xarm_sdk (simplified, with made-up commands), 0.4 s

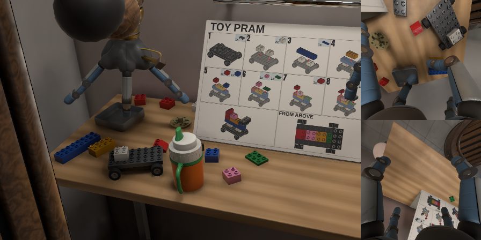R 604 -335 220, 0 0 -100, 0 100 0, 195, tips 0 -110 179, 109 0 179, 0 109 179, -109 0 179. L 519 316 101, -12 10 -99, -72 -69 2, 45, tips 0 32 178, 146 0 157, 0 -32 179, -142 0 161. Base. Camera -314 -594 716, 66 58 -48, 62 -78 -10
right.set_servo_cartesian([603.5, -335.4, 220.5, 179.9, -0.1, 180.0])
right.set_gripper_position(850)
right.move_thumb(0.0, -109.6, 178.9)
right.move_index(109.4, 0.0, 179.0)
right.move_middle(0.0, 109.4, 179.0)
right.move_ring(-109.4, 0.0, 179.0)
left.set_servo_cartesian([519.4, 316.5, 101.2, 179.0, 8.9, -46.5])
left.set_gripper_position(194)
left.move_thumb(0.0, 32.3, 178.4)
left.move_index(146.1, 0.0, 157.2)
left.move_middle(0.3, -32.0, 179.0)
left.move_ring(-142.0, 0.0, 161.1)
base.move(0.0, 0.0, 0.0)

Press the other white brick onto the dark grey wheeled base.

right.set_servo_cartesian([603.2, -335.7, 220.3, 179.8, -0.1, 180.0])
left.set_servo_cartesian([591.8, 344.6, 96.1, 179.4, 13.3, -46.2])
left.set_gripper_position(196)
left.move_thumb(0.0, 32.4, 178.4)
left.move_index(145.3, 0.0, 157.5)
left.move_middle(0.3, -31.8, 179.1)
left.move_ring(-146.2, 0.0, 157.4)
